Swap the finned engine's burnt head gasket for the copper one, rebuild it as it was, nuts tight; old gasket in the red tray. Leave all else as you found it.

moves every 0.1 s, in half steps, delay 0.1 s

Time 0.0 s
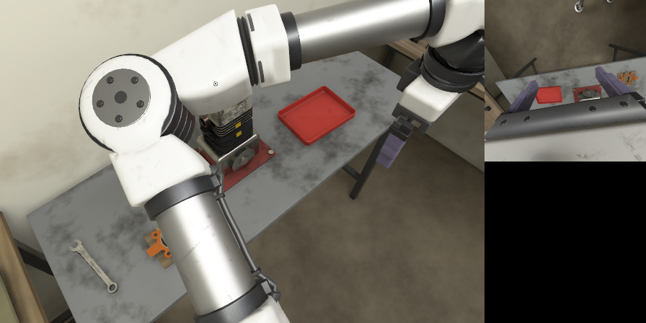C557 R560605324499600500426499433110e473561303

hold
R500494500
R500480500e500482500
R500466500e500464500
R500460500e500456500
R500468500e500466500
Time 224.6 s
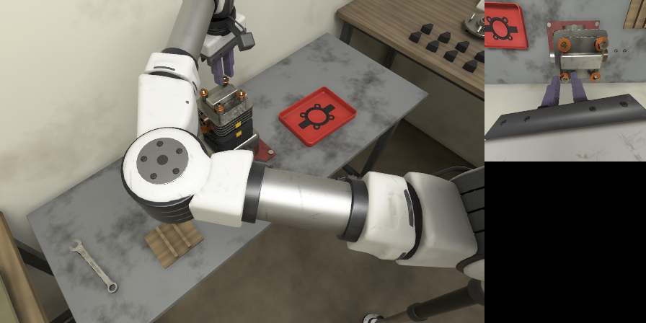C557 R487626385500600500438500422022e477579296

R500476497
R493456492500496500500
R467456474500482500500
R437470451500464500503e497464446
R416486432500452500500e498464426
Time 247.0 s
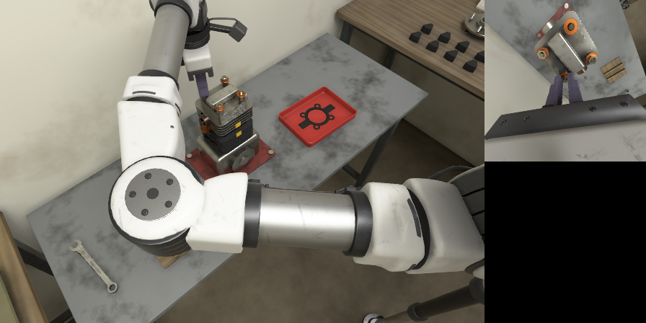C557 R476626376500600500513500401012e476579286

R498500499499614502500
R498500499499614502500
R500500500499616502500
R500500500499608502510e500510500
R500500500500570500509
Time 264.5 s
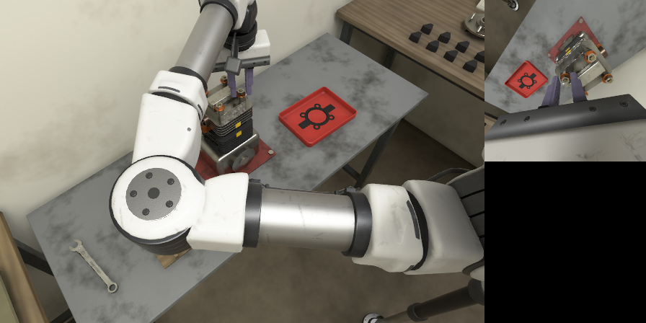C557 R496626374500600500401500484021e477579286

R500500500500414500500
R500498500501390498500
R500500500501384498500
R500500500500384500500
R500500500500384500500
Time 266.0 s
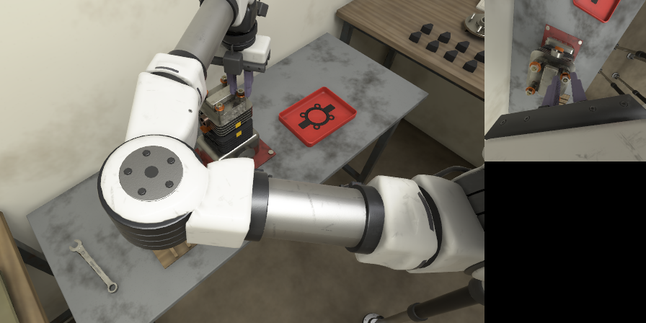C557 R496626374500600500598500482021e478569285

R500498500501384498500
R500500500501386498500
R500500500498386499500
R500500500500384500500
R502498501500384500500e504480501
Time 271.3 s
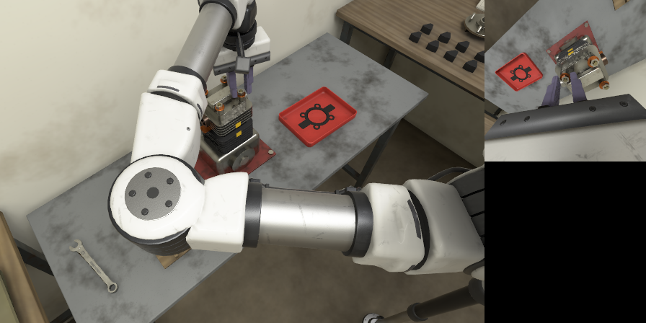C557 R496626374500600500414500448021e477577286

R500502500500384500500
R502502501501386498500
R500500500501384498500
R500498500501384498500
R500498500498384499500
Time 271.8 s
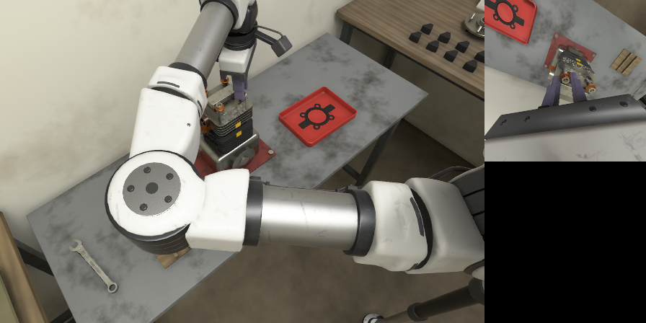C557 R496626374500600500498500400021e477575285

R500500500500386500500
R500500500501384498500
R500500500501384498500
R500500500501384498500
R500500500500386500500
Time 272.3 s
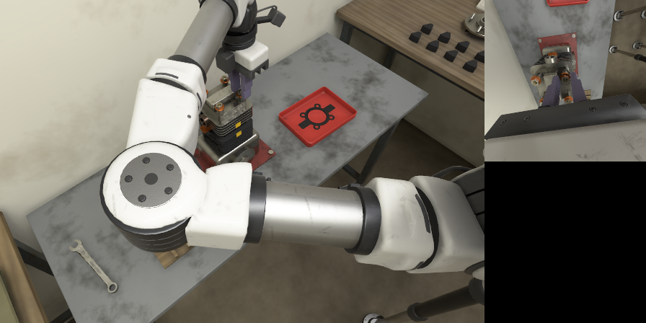C557 R496626374500600500584500445021e477570285

R500500500500386500500
R502500501501384498500
R500500500501384498500
R500500500501384498500e503488497
R500500500500384500500
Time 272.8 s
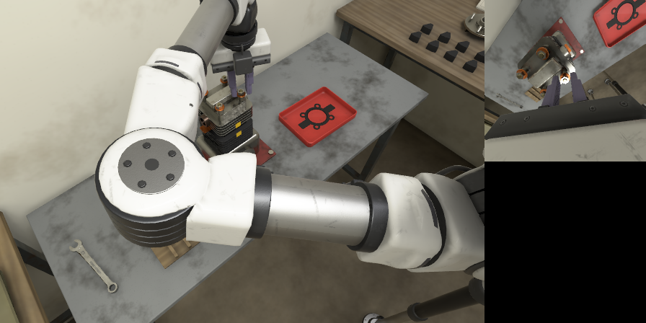C557 R496626374500600500595500532021e478566285

R500500500500384500500
R500498500500386500500
R500498500501386498500
R500500500501384498500
R500500500501384498500
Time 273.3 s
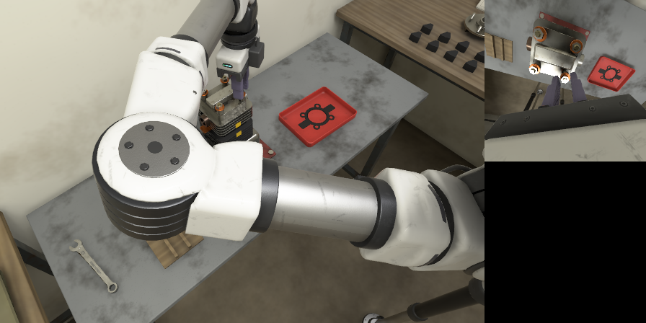C557 R496626374500600500524500597021e480561285

R500500500501384498500
R500500500498392499479
R500500500500430500500
R502500501500472500500
hold
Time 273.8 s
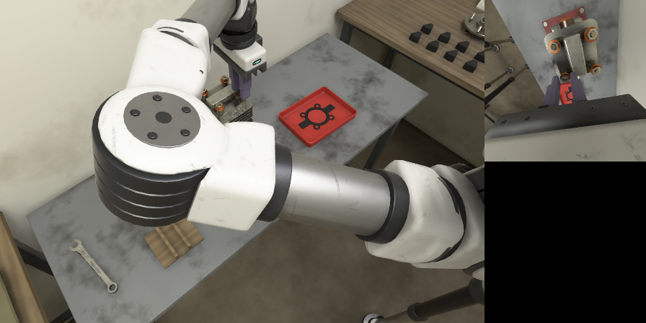C557 R496626374500600500439500579021e482554285

hold
R499500502500500500500
R499500502500506500500
R500500500500544500500
R500500500500586500500
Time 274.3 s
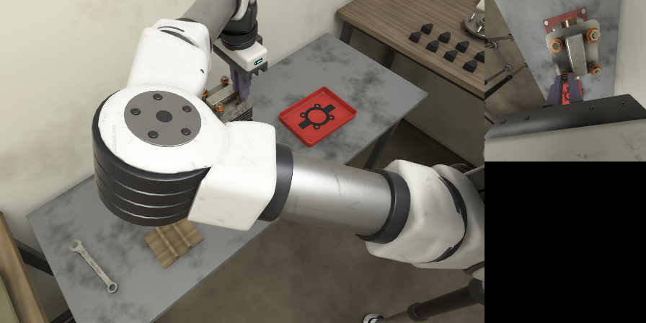C557 R496626374500600500440500580012e482554285

R500500500500612500500e488536498
R499500502500616500500
R499500502500616500500
R499500502500614503500
R499500502500614503500
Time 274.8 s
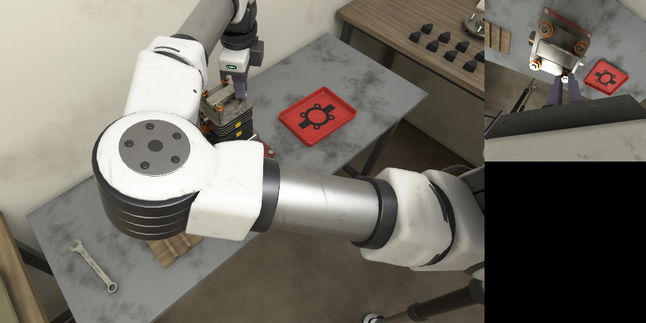C557 R496626374500600500531500595012e480561285

R499500502502616501500
R499500502500616500500
R500500503500616500500
R500500503500616500500
R500500503500616500500
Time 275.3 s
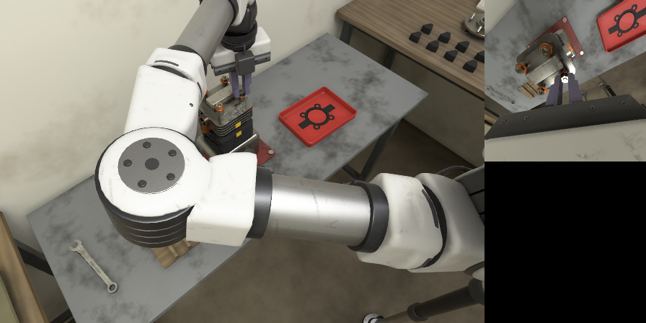C557 R496626373500600499599500515012e478567285

R500500503502616501500
R500500503502616501500e496526502
R500500503502616501500
R500500503500614500500
R502500501500614500500
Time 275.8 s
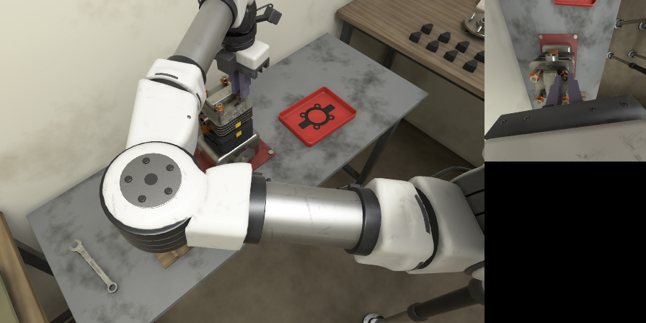C557 R496626374500600500566500424012e477573285

R502500501500616500500
R502500501502616501500
R502500501502616501500
R502500501500616500500
R503500500499616502500
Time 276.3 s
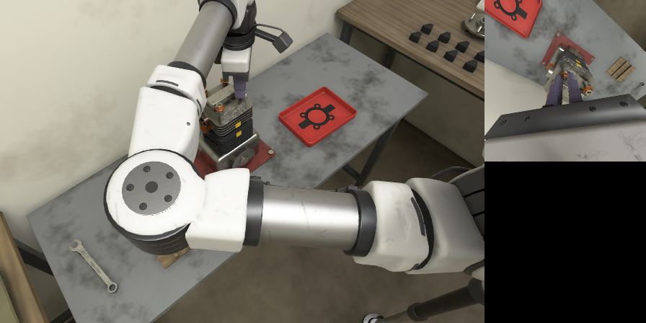C557 R496626374500600500481500402012e477575285

R503500500499616502500
R503500500500616500500
R503500500500616500500
R501500498500608500510
R501500498500570500509
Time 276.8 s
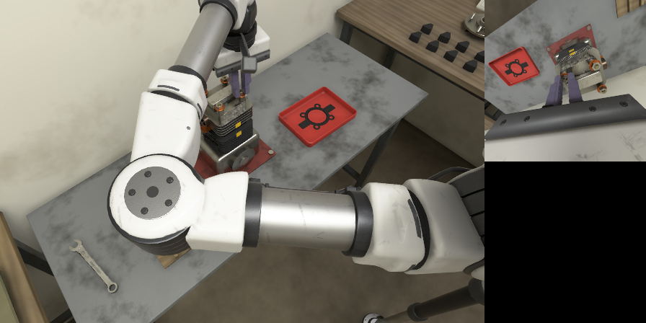C557 R496626374500600500404500472012e477579286

R501500498500530500500
hold
hold
hold
R500500500499492502500
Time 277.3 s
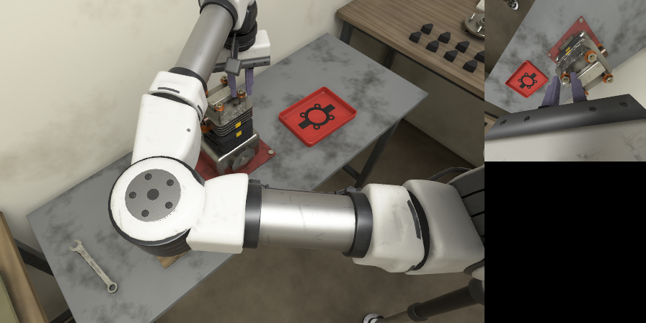C557 R496626374500600500401500485021e477579286

R500500500500456500500e500502503
R500500500500418500500
R500500500501396498500
R500500500500392500500
R500500500498390499500
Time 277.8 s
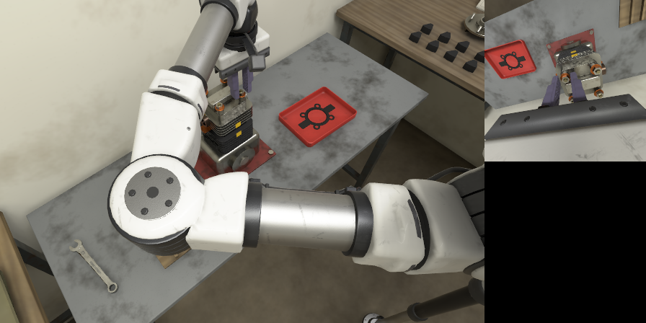C557 R496626374499600500431500428021e477578286

R500500500500390497500
R500500500501392498500
R500500500500392500500
R500500500500390500500e502490501
R500500500501390498500
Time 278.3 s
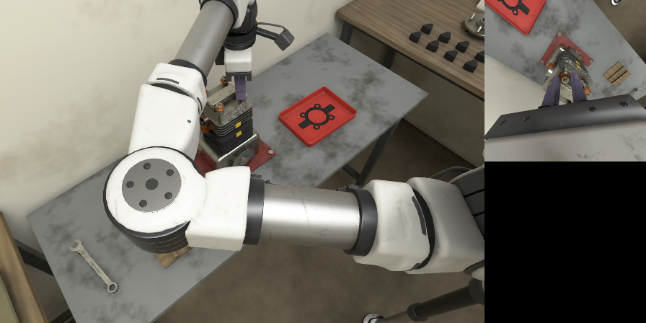C557 R496626374500600499519500402021e477574286

R500500500501392498500
R500500500500392500500
R500500500500390500500
R500500500501390498500
R500500500501390498500e501490498
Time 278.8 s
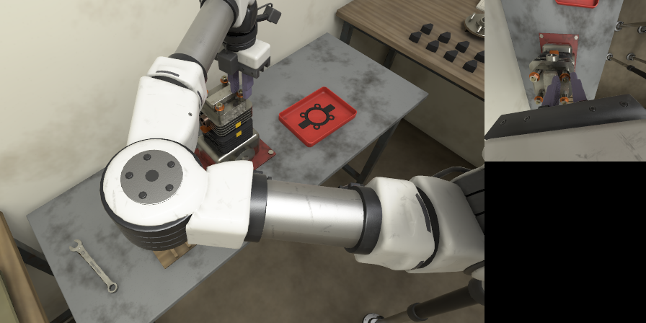C557 R496626374500600500591500459021e478570285

R500500500500392500500
R502500501500392500500
R500500500501392498500
R500498500501390498500
R500500500500390500500
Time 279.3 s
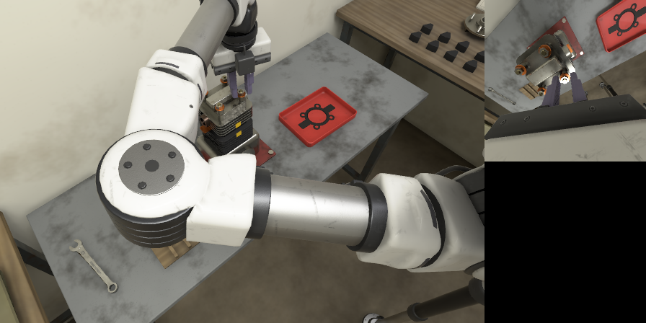C557 R496626374500600500591500541021e478567285

R500500500500390500500
R500500500500398500479
R500500500501434498500
hold
R502500501500496500500
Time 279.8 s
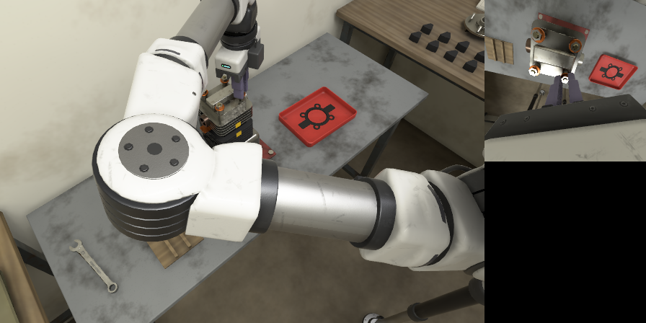C557 R496626374500600500536500593012e479562285

hold
R502500501500500500500
hold
hold
R502500501500544500500
R502500501500586500500e494524501
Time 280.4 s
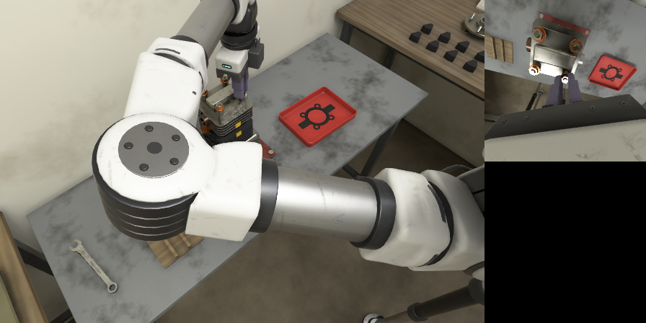C557 R496626374500600500544501590012e479562285

R502500501500610500500
R502500501500612500500
R502500501500612500500
R502500501500612500500
R502500501500612500500
